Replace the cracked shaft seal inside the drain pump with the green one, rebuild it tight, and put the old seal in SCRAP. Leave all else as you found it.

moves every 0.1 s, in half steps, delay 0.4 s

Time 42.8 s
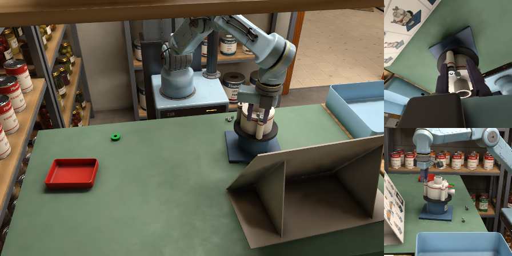C538 R551643443500600500403500525032e511591515

R466500466
R490500452
R516502455
R537502480
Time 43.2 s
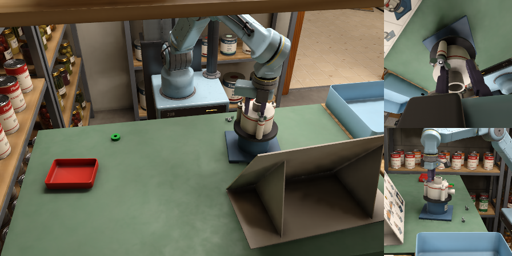C538 R545643448500600500403500525032e507585520

R543502510
R533500526
R522500531
R505498520500500500490
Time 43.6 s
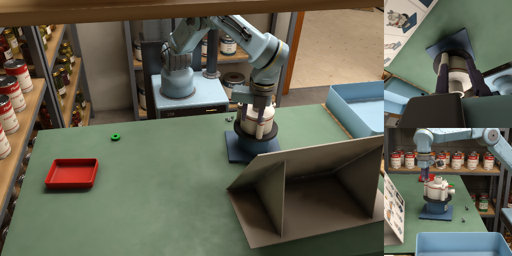C538 R549643441500600500403500525032e510592514

R492498498
R492500492500500500472
hold
hold
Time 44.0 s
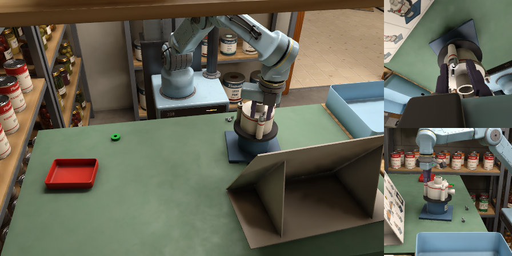C538 R552643446500600500403500525023e512589517

hold
hold
hold
R500498500500486500500
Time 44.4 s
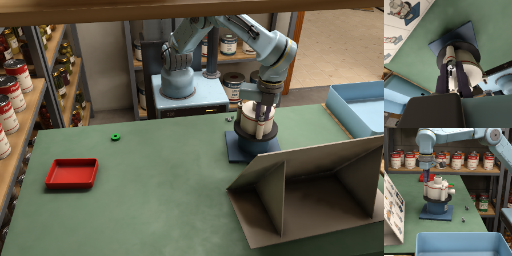C538 R551643445500600500403500525013e511590516

R502496502500458500500
R500494502502438500500
R500492504502432500500
R500494502500446500500
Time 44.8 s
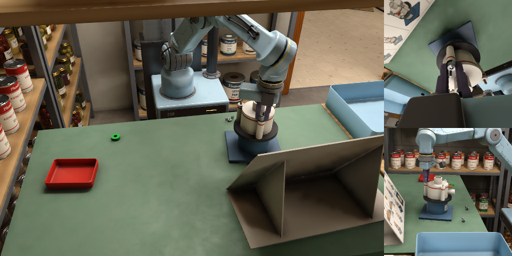C538 R551643445500600500402500521013e511590516

R500496502498472500500
hold
hold
hold
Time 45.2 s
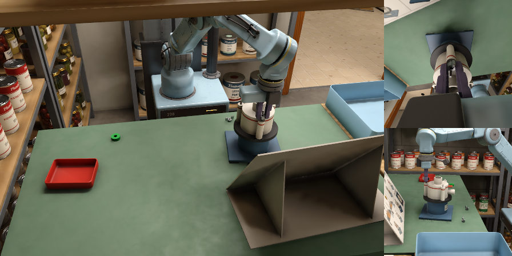C538 R551641445500600500403500476013e509590516

R496482498500502500500
R490466495500504500500
R473478487500510500500
R461504480500516500500e477504487
R457516478502518500500
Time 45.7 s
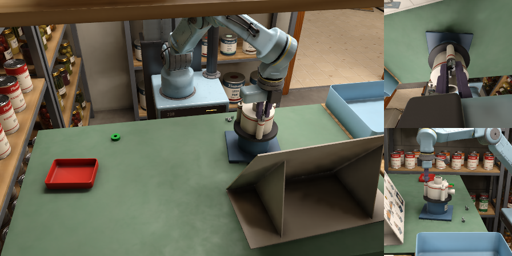C538 R551641445500600500404500473013e509589516

R457522478500518500500
R447538473500526500500
R428556466500534500500
R414570458500540500500
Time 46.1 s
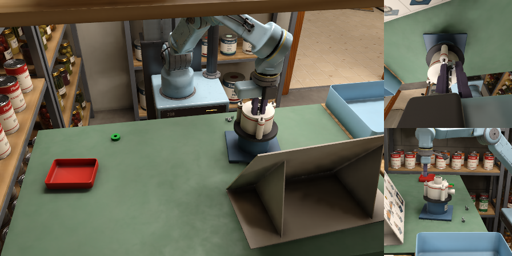C538 R545638442500600500402500482013e506590514

R412574456498542500500
R416584456498544500500
R422592462500544500500
R436590469500540500500
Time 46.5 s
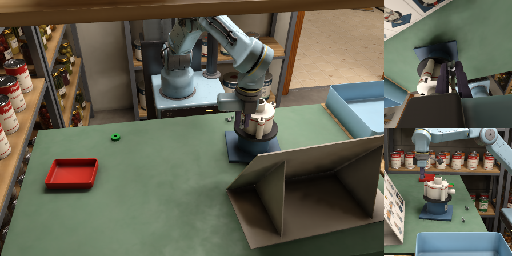C538 R531648436500600500400500503013e499592510

R453584476500532500500
R473564487500518500500
R488546495498508500500
R496528498498504500500
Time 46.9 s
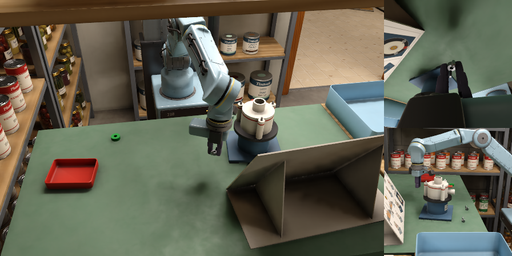C538 R513667427500600500407500536013e493600503

R500518500
hold
R500502500
hold
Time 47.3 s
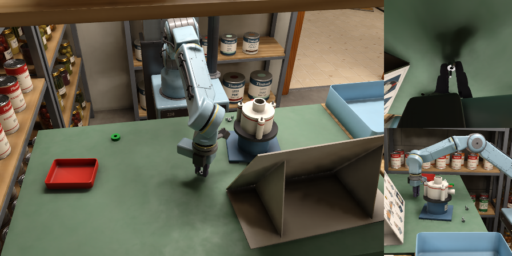C538 R508680424500600500412500547013e491604500

hold
R500500500500500500511
hold
hold
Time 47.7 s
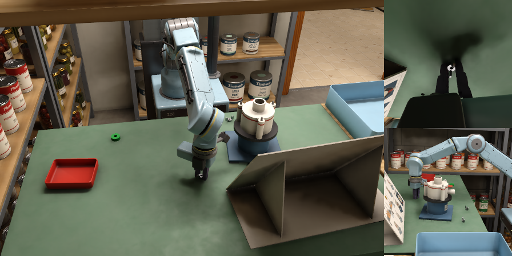C538 R508682424500600500412500548013e491604500

hold
hold
hold
R506488498
R512472497
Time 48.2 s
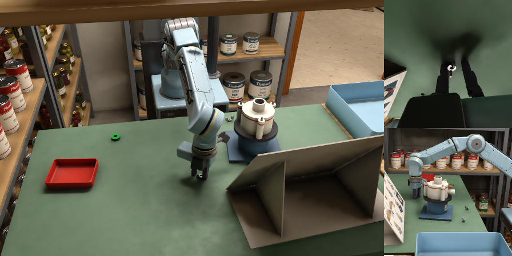C538 R508682424500600500412500548024e491604500

R518444505500508500500
R525420517500516500522
R535408526500524500500
R546410532500528500500
R550422534500526500500
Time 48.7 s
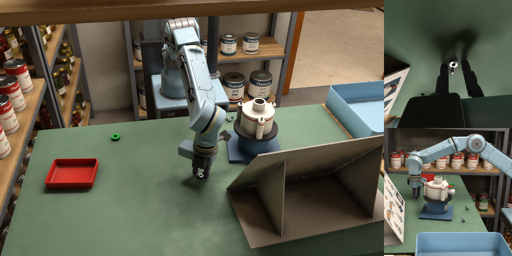C538 R510675424500600500413500550024e493602501

R552434537500526500500
R562440545502528500500e526468537
R577436556500532500500e530466541
R585436560500534500500
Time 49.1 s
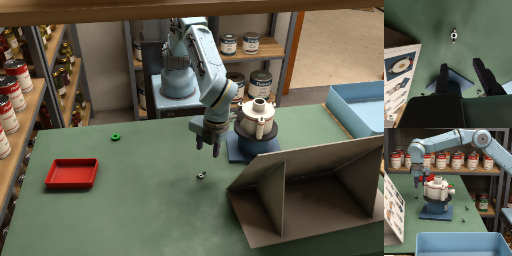C538 R518658430500600499423500563046e499593509

R583440560500534500500
R579452554500530500500
R569466549500526500500
R550480536500518500500
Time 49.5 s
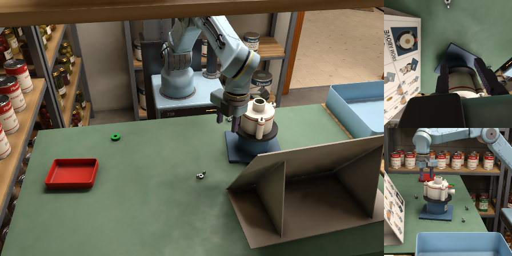C538 R533644441500600500439500579046e505586518

R529492521500510500500
R510498507
hold
hold
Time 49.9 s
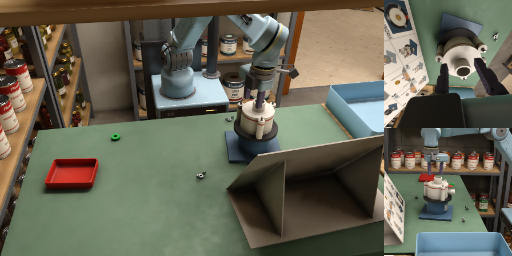C538 R549635452500600500457500590046e512583526

hold
hold
hold
hold
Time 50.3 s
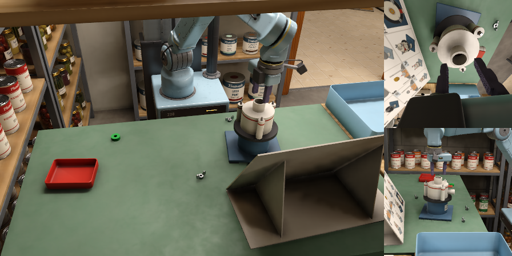C538 R551634454500600500460500592046e513582526

R502514500
R502528500
R500536502
R498532502
R498522504
R498514504500500498460
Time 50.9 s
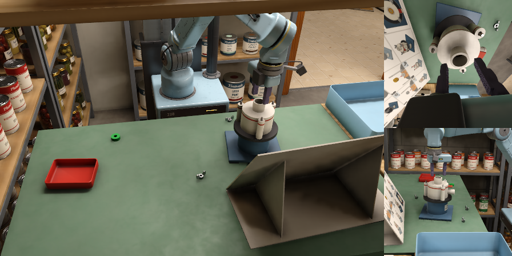C538 R552637454500600500460500592046e513582526

R498506504500500498460
R498502504502500500460
R500500502502500500464
R500500500500500500500
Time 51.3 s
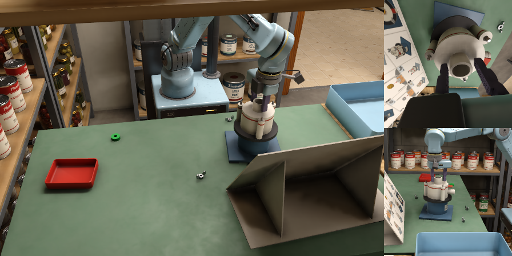C538 R551642454500600500460500592045e513582526

hold
hold
R500478502
R504458502500502500500
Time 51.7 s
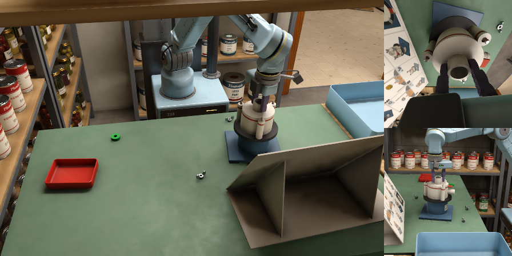C538 R551642455500600500460500592036e512582527

R522454505500508500500
R549464510500514500500
R581484514500522500500
R601502519500530500500
